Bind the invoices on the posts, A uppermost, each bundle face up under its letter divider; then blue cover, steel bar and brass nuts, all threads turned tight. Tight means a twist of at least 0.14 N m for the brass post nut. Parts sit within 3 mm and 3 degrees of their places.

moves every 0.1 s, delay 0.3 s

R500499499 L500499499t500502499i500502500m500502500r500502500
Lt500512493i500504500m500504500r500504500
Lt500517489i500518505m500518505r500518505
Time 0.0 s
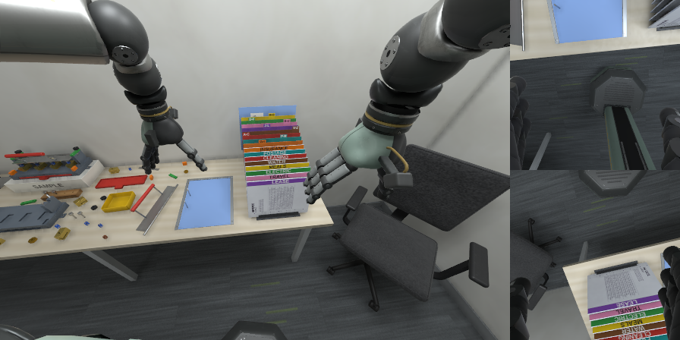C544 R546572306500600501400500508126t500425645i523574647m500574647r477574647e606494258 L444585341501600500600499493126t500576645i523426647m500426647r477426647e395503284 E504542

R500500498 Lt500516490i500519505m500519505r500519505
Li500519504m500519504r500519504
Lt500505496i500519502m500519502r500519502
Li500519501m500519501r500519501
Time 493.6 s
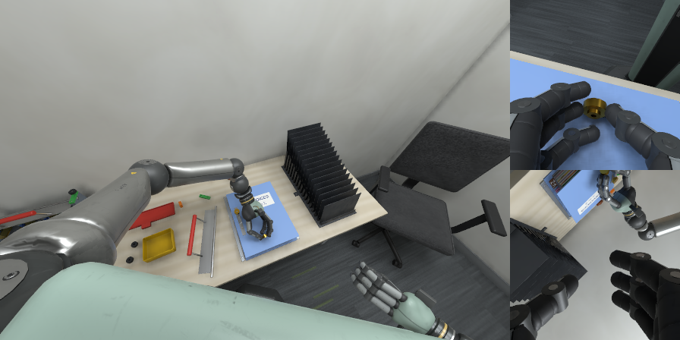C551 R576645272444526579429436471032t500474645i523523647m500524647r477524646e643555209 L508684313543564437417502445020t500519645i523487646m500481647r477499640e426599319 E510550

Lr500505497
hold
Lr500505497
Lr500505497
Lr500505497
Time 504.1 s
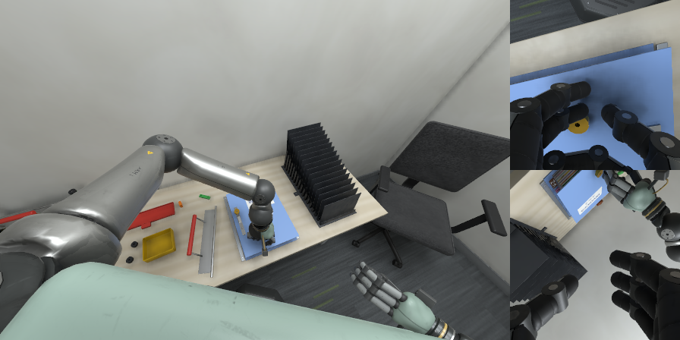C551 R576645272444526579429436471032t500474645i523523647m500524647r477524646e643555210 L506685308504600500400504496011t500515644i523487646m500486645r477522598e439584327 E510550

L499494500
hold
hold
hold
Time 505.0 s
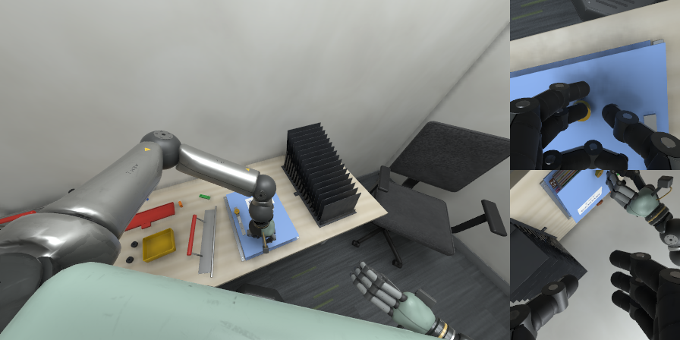C551 R576645272444526579429436471032t500474645i523523647m500524647r477524646e643555210 L506681309504600500400504494016t500518644i523484646m500484646r477514621e439581328 E510550

L502497503500487501500e508493502
L502497503500486501500i500499500e509489503
L502497503500486501500
L502497503500487501500
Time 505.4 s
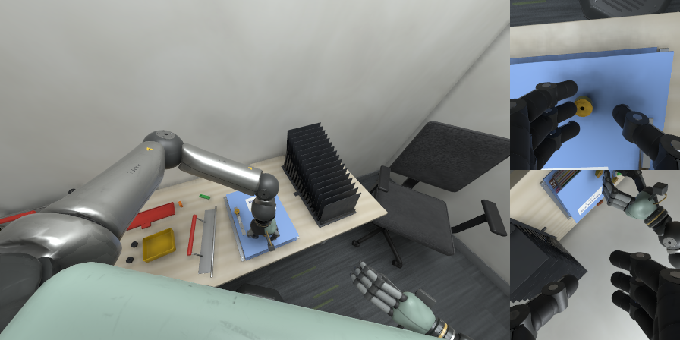C551 R576645272444526579429436471032t500474645i523523647m500524647r477524646e643555210 L507680310503600500403503477036t500527645i523474646m500474646r477476646e440581328 E510550

L502498502500487501500
L502498502500487500500e507494501
L502498502500489500500e509486503
L501498502500492501500
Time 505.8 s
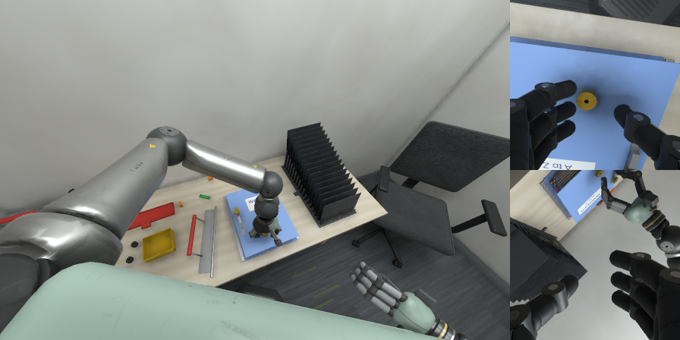C551 R576645272444526579429436471032t500474645i523523647m500524647r477524646e643555210 L509679312501600500409501458037t500528645i523473646m500473646r477473646e443579329 E510550

L501498501500494500500
hold
hold
hold
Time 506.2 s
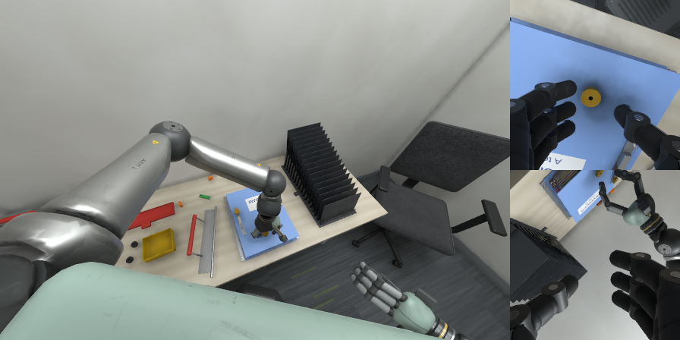C551 R576645272444526579429436471032t500474645i523523647m500524647r477524646e643555210 L510678313500600500417500444037t500528645i523473646m500473646r477473646e446575329 E510550

hold
hold
L499503500501498499500t500499500i500501500m500501500r500501500
L499508501502496498500
L498513501503494496500
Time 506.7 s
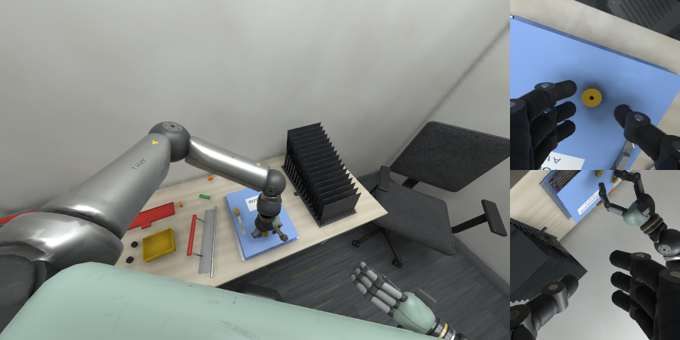C551 R576645272444526579429436471032t500474645i523523647m500524647r477524646e643555210 L510678313500600500418500443037t500528645i523473646m500473646r477473646e446576329 E510550

L498515502503494495500
L499513501502496497500
L500510500
L500506499
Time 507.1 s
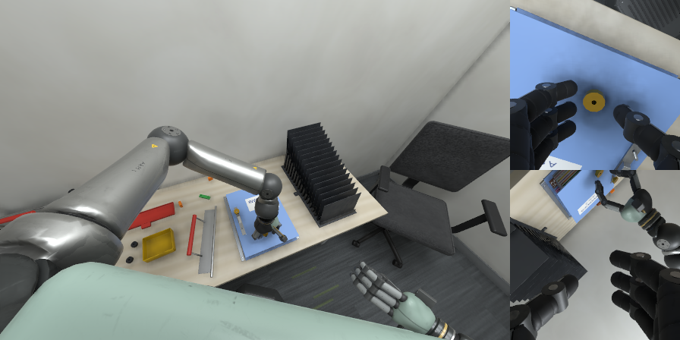C551 R576645272444526579429436471032t500474645i523523647m500524647r477524646e643555210 L510683314504600504422505438036t500528645i523474646m500474646r477474646e444578329 E510550

L499504499
hold
hold
hold
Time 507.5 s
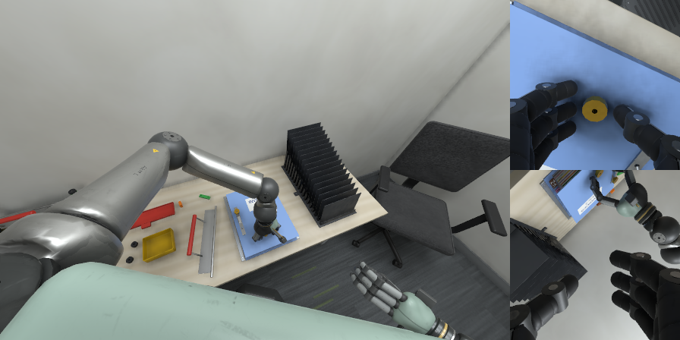C551 R576645272444526579429436471032t500474645i523523647m500524647r477524646e643555210 L510687314505600505424507436036t500528645i523474646m500474646r477474646e443582328 E510550

hold
Lt500499500i500501500m500501500r500501500
L499500500t500495500i500505500m500505500r500504500
Lt500492500i500508500m500508500r500508500
Lt500490500i500510500m500510500r500510500
Lt500497499i500501500m500501500r500501500
Lt500494498i500502499m500503499r500502499
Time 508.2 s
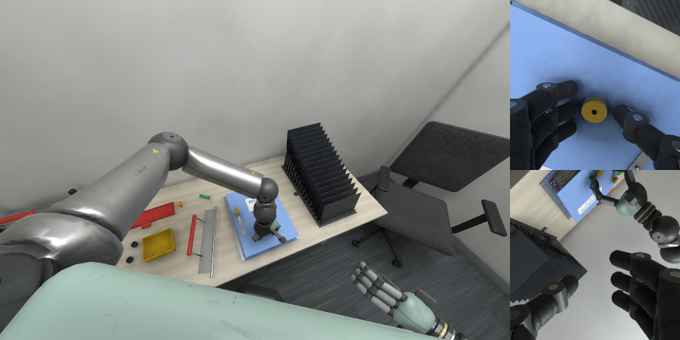C551 R576645272444526579429436471032t500474645i523523647m500524647r477524646e643555210 L510687314505600505424507436033t500526645i523476646m500475646r477475646e443582328 E510550

Lt500491497i500503499m500505498r500503499
Lt500491497i500504499m500506498
Lm500507498
L499498499t500493498i500503500m500509498r500503500
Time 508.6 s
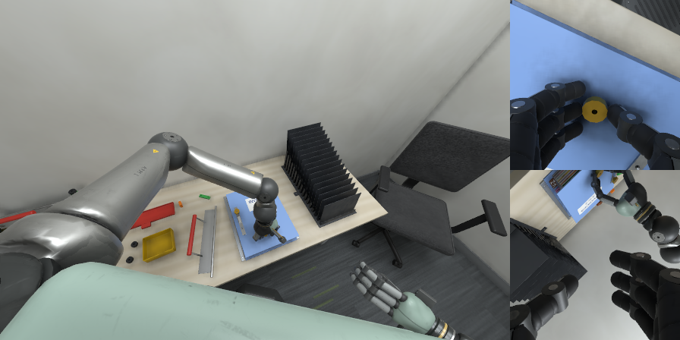C551 R576645272444526579429436471032t500474645i523523647m500524647r477524646e643555210 L510687314505600505424507436022t500520644i523482646m500480647r477481646e443582328 E510550

L498495500500499499500
L496490501500497499500m500510497
L492486501501494500500t500493498i500502499m500511496
L487484502501490500500r500501499e490489503
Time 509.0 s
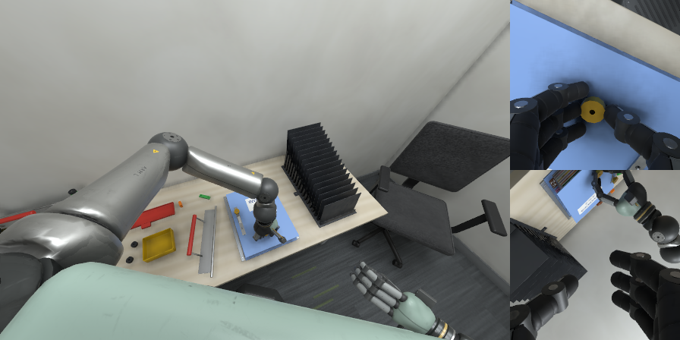C551 R576645272444526579429436471032t500474645i523523647m500524647r477524646e643555210 L510687314505600505424507436020t500517644i523486645m500479647r477485645e443582328 E510550

L482484503500488500500
L477489505500488500500
L472495506500489499500
L469498507500489499500
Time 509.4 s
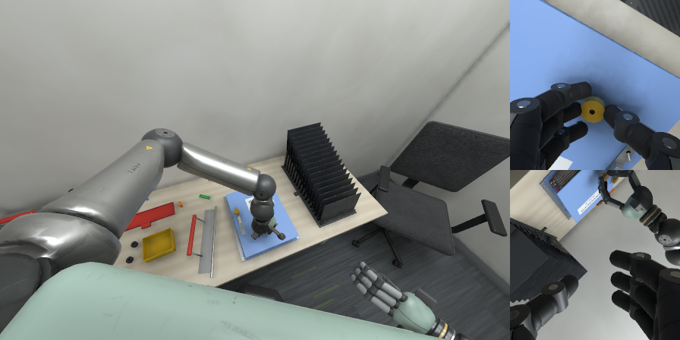C551 R576645272444526579429436471032t500474645i523523647m500524647r477524646e643555210 L507682315506600506430508429019t500517644i523488645m500480647r477487645e439579329 E510550

L468500507500489500500
L469501507501489500500
L470501507501489500500e473496494
L470501506500490500500e474495493
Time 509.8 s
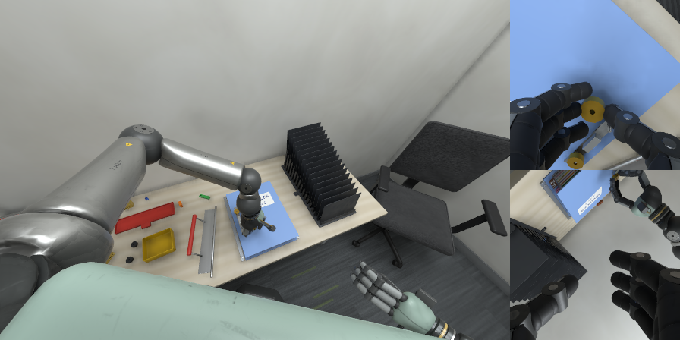C551 R576645272444526579429436471032t500474645i523523647m500524647r477524646e643555210 L496679318505600507444509418019t500517644i523488645m500480647r477488644e427577328 E510550

L472501506500491500500e475497492
L478501505500493500500e481499493
L486500503501495500500e489499496
L493500501e495500498
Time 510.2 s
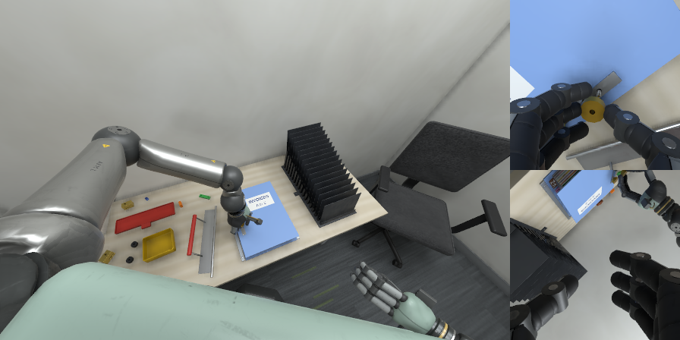C551 R576645272444526579429436471032t500474645i523523647m500524647r477524646e643555210 L483680322504600508458509410019t500517644i523488645m500480647r477488644e415576325 E510550

Le498499500
hold
L500499499
hold
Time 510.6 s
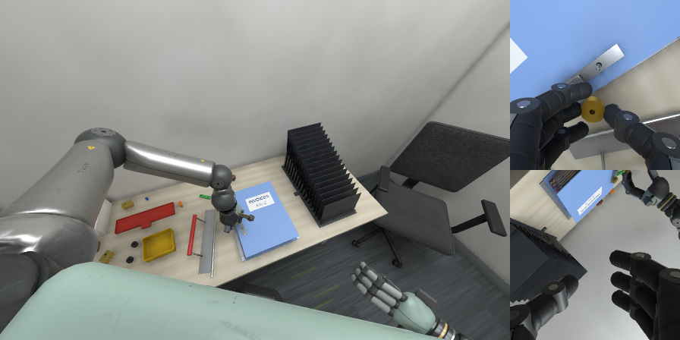C551 R576645272444526579429436471032t500474645i523523647m500524647r477524646e644555210 L476680323503599509465510407019t500517644i523488645m500480647r477488644e409576323 E510550

hold
L503500498
L508501496500500499500
L514501493
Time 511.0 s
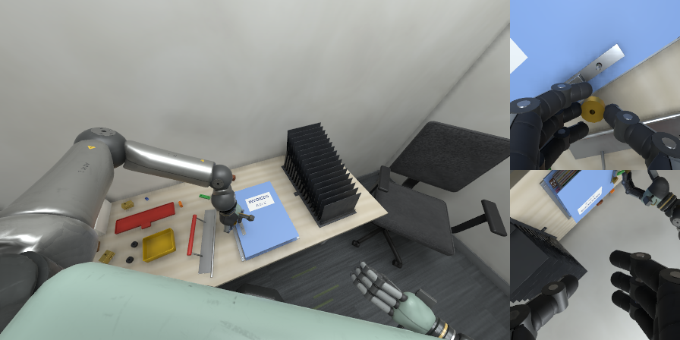C551 R576645272444526579429436471032t500474645i523523647m500524647r477524646e643555210 L476680323503599509465510407019t500517644i523488645m500480647r477488644e409575323 E510550

L517502492501500499500
L515503492
L510503494501500499500m500512496
L505504497
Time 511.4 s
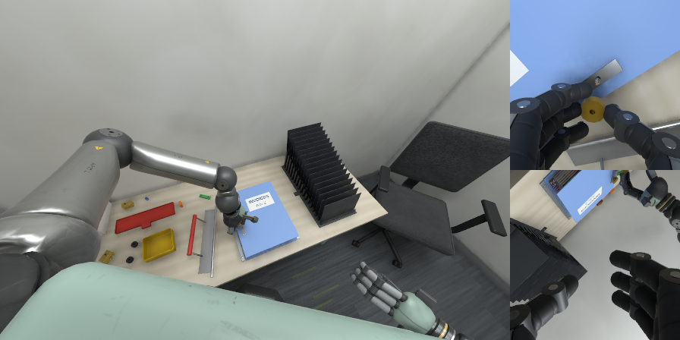C551 R576645272444526579429436471032t500474645i523523647m500524647r477524646e644555210 L481681322504599510465510407019t500517644i523488645m500480647r477488644e412577324 E510550

L500504499
L499504499
L499503499
hold
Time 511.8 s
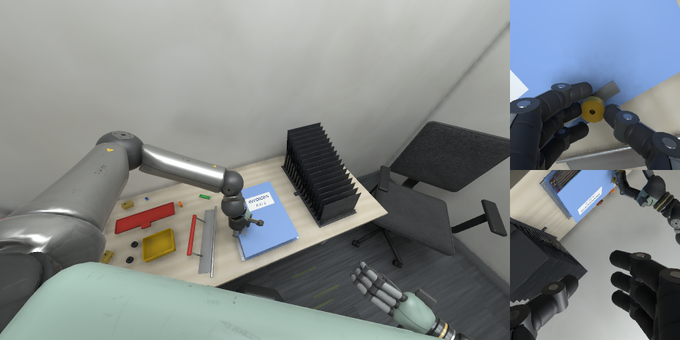C551 R576645272444526579429436471032t500474645i523523647m500524647r477524646e643555210 L485682320505599511465512407019t500517644i523488645m500480647r477488644e416579325 E510550

hold
hold
L499501500
L499503500
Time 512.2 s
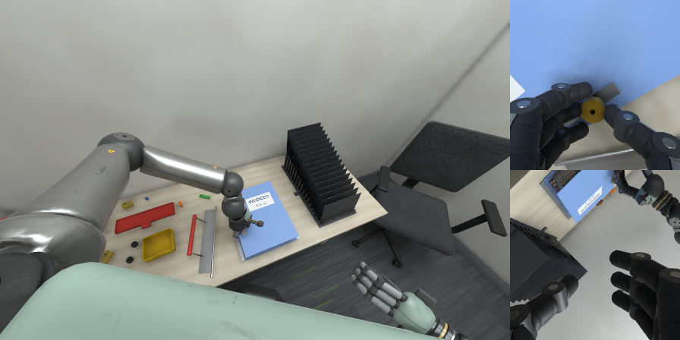C551 R576645272444526579429436471032t500474645i523523647m500524647r477524646e643555210 L485684320505599511465512407019t500517644i523488645m500480647r477488644e417580325 E510550

L499504499
L500503499500503500500
L499501500500521500500e499494501
L499500500500540500500
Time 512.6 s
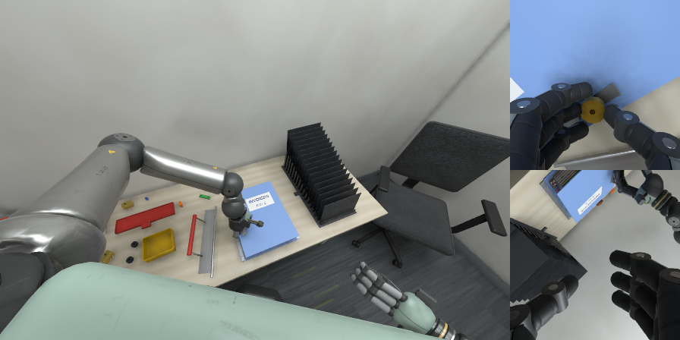C551 R576645272444526579429436471032t500474645i523523647m500524647r477524646e643555210 L485685320505599511465512407019t500517644i523488645m500480647r477488644e417581325 E510550

L498500500500549500500
L498500500499551500500e496487502
L499500500499550500500
L499500501500551500500e503486504
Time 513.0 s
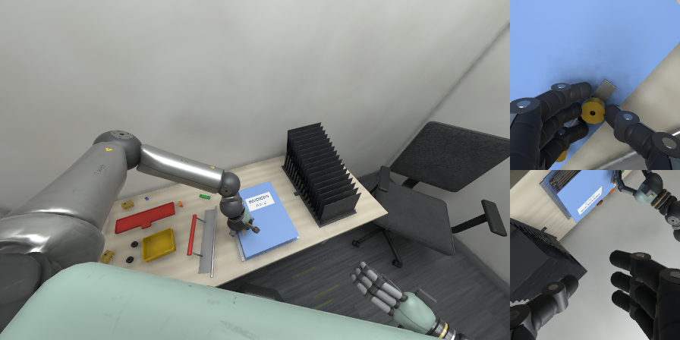C551 R576645272444526579429436471032t500474645i523523647m500524647r477524646e643555210 L485685320508599508431512428019t500517644i523488645m500480647r477488644e415579325 E510550

L499500501500551500500
L499500501499551500500
L499500501499550500500e513487506
L499500501500551500500e514493505
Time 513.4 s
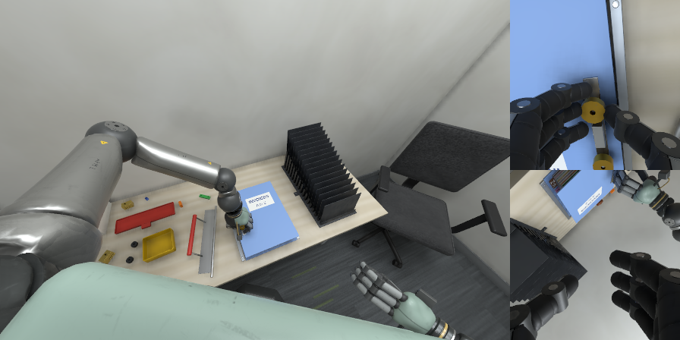C551 R576645272444526579429436471032t500474645i523523647m500524647r477524646e644555210 L485685321511599500401511497019t500517644i523488645m500480647r477488644e415573326 E510550

L500500501500551500500
L500500500499550500500e514501503
L501500501500550500500
L504500503500550499500e519499504
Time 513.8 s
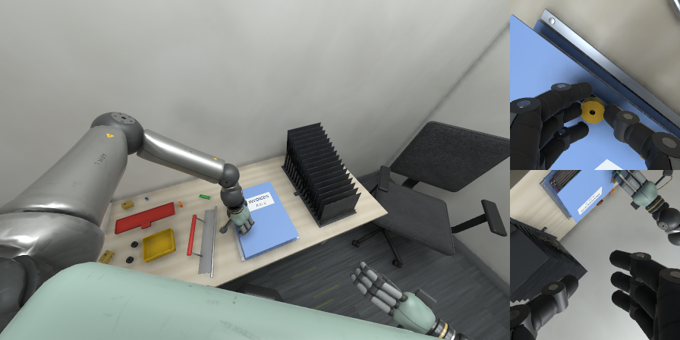C551 R576645272444526579429436471032t500474645i523523647m500524647r477524646e643555210 L485685321508599492427512567019t500517644i523488645m500480647r477488644e420568328 E510550

L507499503500551499500r500502499e518503503
L507499502500551499500e520499503
L507500500500552499500t500496499r500503499e521499503
L506500498499551499500e519500502
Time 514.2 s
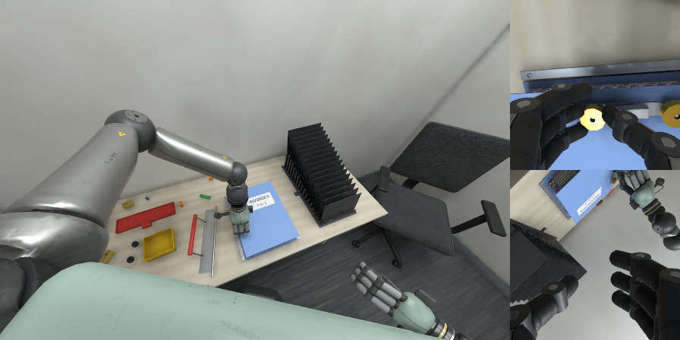C551 R577645272444526579429436471032t500474645i523523647m500524647r477524646e644555210 L484685321499599488492512599015t500515643i523488645m500483646r477487645e427568330 E510550

L506499496499551499500e515503501
L505499496500551499500m500511496r500501500e515500501
L504499495500550499500e512503500
L503499494499548500500e508503500
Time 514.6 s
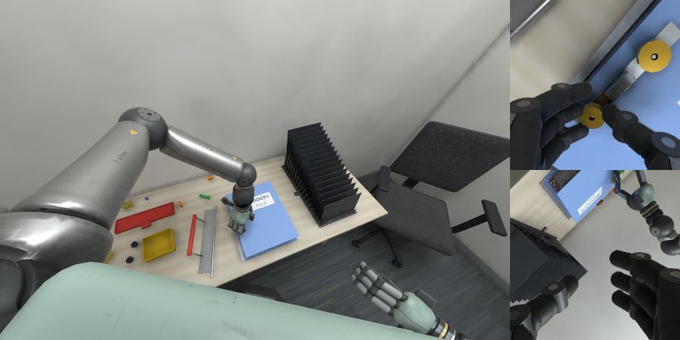C551 R576645272444526579429436471032t500474645i523523647m500524647r477524646e644555209 L485685322491599491563512576016t500516644i523488645m500481646r477488644e434567330 E510550

L502500494499530500500
L500499496500510500500
hold
hold
